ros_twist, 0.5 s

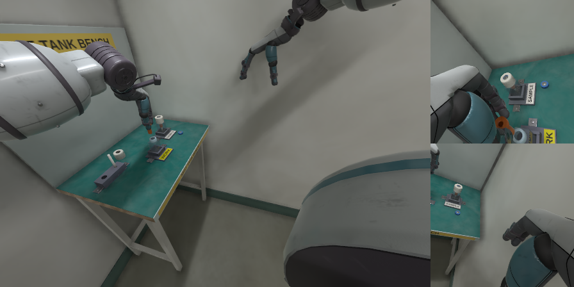R 517 -658 1104, 0 0 -100, 100 0 0, 119, tips 21 -14 152, 30 130 154, 6 130 155. L 776 -272 962, 0 0 -100, -86 50 0, 17, tips 21 -37 153, 30 -75 155, 6 -75 154. Base. Camera 233 -65 1251, 52 -60 -61, -75 -66 0

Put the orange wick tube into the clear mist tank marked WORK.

right_twist: {linear: {x: 0.000, y: 0.000, z: 0.000}, angular: {x: 0.00, y: 0.00, z: 0.00}}
right_gripper: {position: 0.119}
right_thumb: {thumb_x: 0.000, thumb_y: 0.000, thumb_z: 0.000}
right_index: {index_x: 0.000, index_y: 0.000, index_z: 0.000}
right_middle: {middle_x: 0.000, middle_y: 0.000, middle_z: 0.000}
left_twist: {linear: {x: -0.002, y: -0.001, z: -0.035}, angular: {x: -0.02, y: 0.00, z: 0.00}}
left_gripper: {position: 0.003}
left_thumb: {thumb_x: 0.000, thumb_y: 0.000, thumb_z: 0.000}
left_index: {index_x: 0.000, index_y: 0.000, index_z: 0.000}
left_middle: {middle_x: 0.000, middle_y: 0.000, middle_z: 0.000}
cmd_vel: {linear: {x: 0.000, y: 0.000}, angular: {z: 0.000}}
